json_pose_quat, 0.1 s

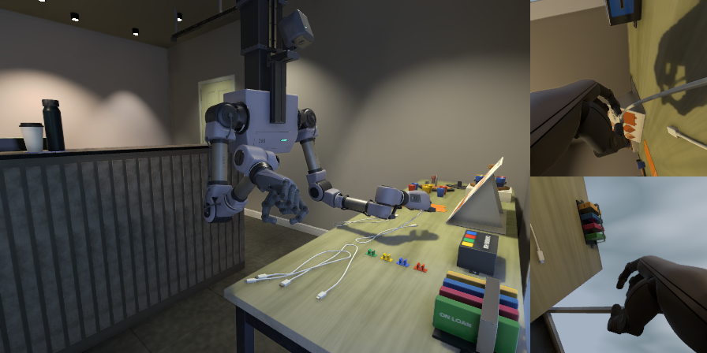R 509 -346 1030, 46 -50 -73, 84 51 18, 16, tips 16 25 108, 23 68 109, 5 44 74, -11 40 66, -27 38 59. L 505 482 910, -18 89 -42, -95 -26 -16, 3, tips 15 -34 108, 22 -59 110, 5 -45 62, -12 -43 55, -28 -41 50. Base. Camera 941 -751 1239, -76 62 -16, 63 77 0
{"right": {"position": [0.509, -0.346, 1.030], "rotation": [0.352, 0.484, 0.795, -0.101], "gripper": 0.016, "thumb": [0.016, 0.025, 0.108], "index": [0.023, 0.068, 0.109], "middle": [0.005, 0.044, 0.074], "ring": [-0.011, 0.040, 0.066], "little": [-0.027, 0.038, 0.059]}, "left": {"position": [0.505, 0.482, 0.910], "rotation": [0.376, -0.696, 0.476, 0.384], "gripper": 0.003, "thumb": [0.015, -0.034, 0.108], "index": [0.022, -0.059, 0.110], "middle": [0.005, -0.045, 0.062], "ring": [-0.012, -0.043, 0.055], "little": [-0.028, -0.041, 0.050]}, "base": [0.000, 0.000, 0.000]}

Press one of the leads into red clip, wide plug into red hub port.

{"right": {"gripper": 0.015, "thumb": [0.015, 0.025, 0.108], "index": [0.023, 0.068, 0.110], "middle": [0.005, 0.043, 0.075], "little": [-0.027, 0.038, 0.060]}, "left": {"position": [0.505, 0.482, 0.913], "rotation": [0.379, -0.695, 0.474, 0.385], "gripper": 0.000, "thumb": [0.017, -0.042, 0.105], "index": [0.021, -0.050, 0.105], "middle": [0.005, -0.045, 0.063], "ring": [-0.012, -0.042, 0.056], "little": [-0.027, -0.040, 0.051]}}
